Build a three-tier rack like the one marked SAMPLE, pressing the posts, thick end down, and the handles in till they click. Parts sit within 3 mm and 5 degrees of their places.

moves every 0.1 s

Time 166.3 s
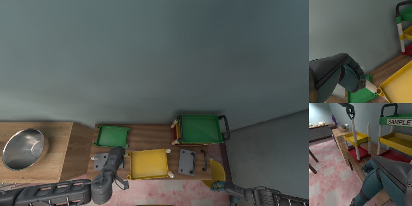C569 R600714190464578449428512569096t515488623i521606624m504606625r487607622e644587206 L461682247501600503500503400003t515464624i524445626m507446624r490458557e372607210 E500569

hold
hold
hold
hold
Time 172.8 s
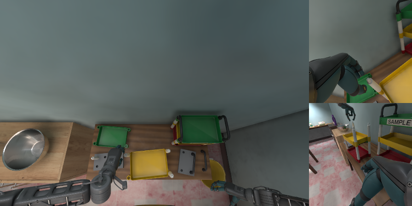C569 R600714190464578449428512569096t515488623i521606624m504606625r487607622e644587206 L456685246502600502500502400026t515474624i524433625m506433625r490460566e372606209 E500569

L454511496
L450519495499500500500
L449523496
L450526496
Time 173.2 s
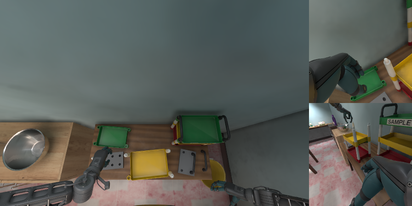C569 R600714190464578449428512569096t515488623i521606624m504606625r487607622e644587206 L436693244502600501500501400026t515474624i524433625m506433625r490460566e365590208 E500569

L451528495
L452529495500500501500
L452530495499500501500
L453531496
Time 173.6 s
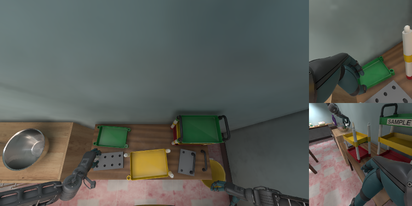C569 R600714190464578449428512569096t515488623i521606624m504606625r487607622e644587206 L416705242501600501500501400026t515474624i524433625m506433625r490460566e363584207 E500569

L455533496
L458535496
L460537496499500501500e504515502
L467534498
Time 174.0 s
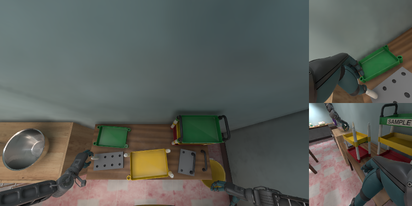C569 R600714190464578449428512569096t515488623i521606624m504606625r487607622e644587206 L399720241501600500500500400026t515474624i524433625m506433625r490460566e364587206 E500569

L479529500
L490520499
L496509499
hold
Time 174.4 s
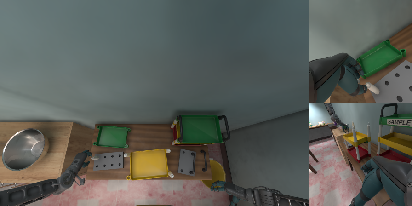C569 R600713190464578449428512569096t515488623i521606624m504606625r487607622e644587206 L395726240500600500500500400026t515474624i524433625m506433625r490460566e366593207 E500569

hold
hold
L500510500
L500521501
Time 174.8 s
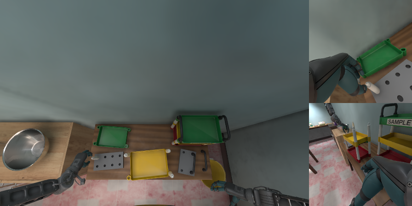C569 R600714190464578449428512569096t515488623i521606624m504606625r487607622e644587206 L395729240500600500500500400026t515474624i524433625m506433625r490460566e366594207 E500569

L501526500501500500500
L500523500
L499514500
hold
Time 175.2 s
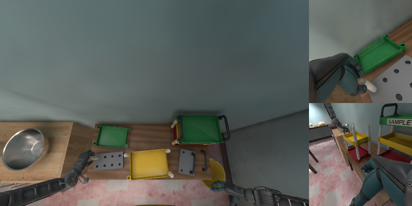C569 R600713190464578449428512569096t515488623i521606624m504606625r487607622e644587206 L395736241500600501500501400026t515474624i524433625m506433625r490460566e370602206 E500569

L500500500
hold
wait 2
L499500500
hold
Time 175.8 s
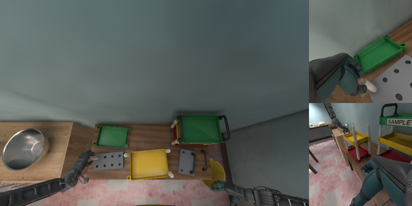C569 R600714190464578449428512569096t515488623i521606624m504606625r487607622e644587206 L395736240500600501500501400026t515474624i524433625m506433625r490460566e370602206 E500569

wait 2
Lt500495500i500504500m500504500
hold
Lt500495500i500504500m500504500
Lt500496500i500504500m500504500
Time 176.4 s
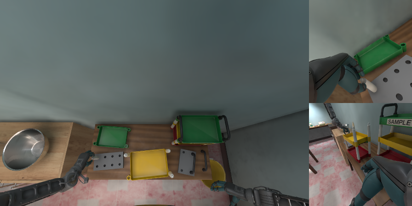C569 R600714190464578449428512569096t515488623i521606624m504606625r487607622e644587206 L395736240500600501500501400017t515469624i524437625m506437625r490460566e370602206 E500569

Lt500496500i500504500m500504500
Lt500496500i500504500m500504500
Lt500496500i500504500m500504500
Lt500496500i500504500m500504500
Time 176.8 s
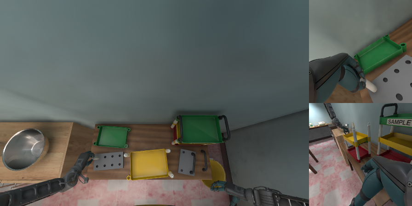C569 R600714190464578449428512569096t515488623i521606624m504606625r487607622e644587206 L395736240500600501500501400008t515464624i524441625m506442625r490460566e370602206 E500569

Lt500496500i500505500m500504500
Lt500499500i500505500m500505500
Lt500501500i500499500m500505500
Lt500495498i499502499m500501499
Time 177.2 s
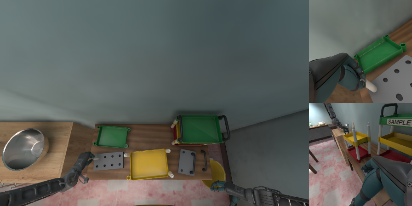C569 R600714190464578449428512569096t515488623i521606624m504606625r487607622e644587206 L395736241500600501500501400004t515465625i524445626m506446626r490460566e370602206 E500569

Lt501489497i499503499m500501499r500500498
Lt501489497i499504499r500500497
L500494500i499505498m500503498
L500484500r500500497
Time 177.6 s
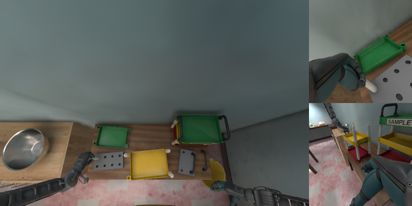C569 R600714190464578449428512569096t515488623i521606624m504606625r487607622e644587206 L395736240500600501500501400002t515462624i524444626m507445625r490460563e369602206 E500569

L500469500r500500497
L503456499
L510450496r500500497
L521452492t501490497i499506498m499504498
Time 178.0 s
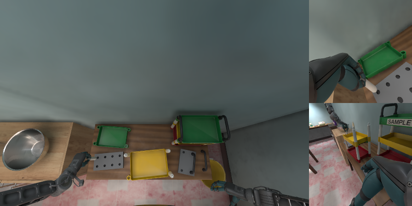C569 R600714190464578449428512569096t515488623i521606624m504606625r487607622e644587206 L396720240500600501500501400002t515462624i524444625m507445625r490460560e364588206 E500569

L532457489t501489497m499505498r500499497
L538461486t501489496i499507498
L542466485501500499500r500499498
L544470483i498508497r500499499
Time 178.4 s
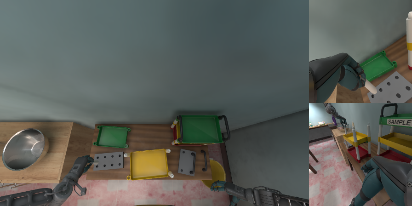C569 R600714190464578449428512569096t515488623i521606624m504606625r487607622e644587206 L410703235500600501500501400000t515460624i525443626m506447624r490459557e362579206 E500569

L547473483
L548474483m500502499r500499499
L548476482
L548478482501500500500
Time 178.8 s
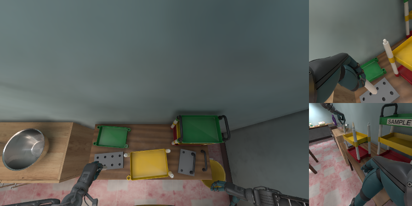C569 R600714190464578449428512569096t515488623i521606624m504606625r487607622e644587206 L430692227500600501500501400000t515460624i525444626m506447624r490458556e362583204 E500569

L549480482e509531494
L550482482501500499500
L550484482
L549486481
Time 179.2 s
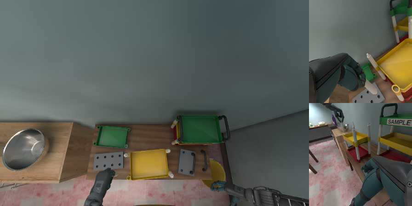C569 R600714190464578449428512569096t515488623i521606624m504606625r487607622e644587206 L450685220501600502500502400000t515460624i525444626m506447624r490457556e367597201 E500569

L543490484
L533496488
L520500493
L509501497t502491497i497509497r499499500
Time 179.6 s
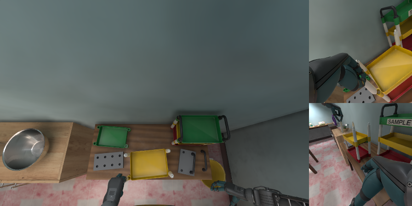C569 R600714190464578449428512569096t515488623i521606624m504606625r487607622e644587206 L464682215501600502500502400000t515460624i525444626m506447624r490457556e375610195 E500569

hold
hold
hold
L499504499503500497500
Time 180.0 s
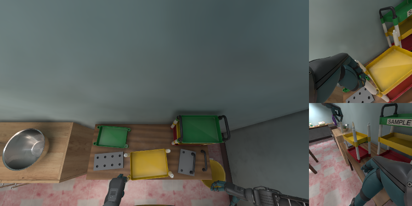C569 R600714190464578449428512569096t515488623i521606624m504606625r487607622e644587206 L465683214501600502500502400000t515460624i524443626m506447624r489457556e376611195 E500569

L499506497504500495500
L499505496503500496500
hold
Li498510496m500501500
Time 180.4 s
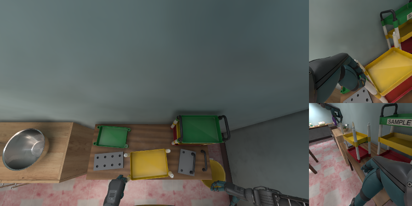C569 R600714190464578449428512569096t515488623i521606624m504606625r487607622e644587206 L465684214506600506500506400000t515460624i524443626m506447624r489457556e375610195 E500569

hold
hold
L499501500501500500500
L499503500
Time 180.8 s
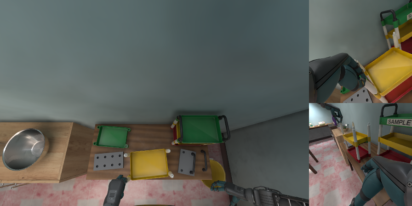C569 R600714190464578449428512569096t515488623i521606624m504606625r487607622e644587206 L465684214506600507500507400000t515461624i524444626m506447625r489457556e375610195 E500569

L499504500501500499500
L500505501
L500507500
L500508500
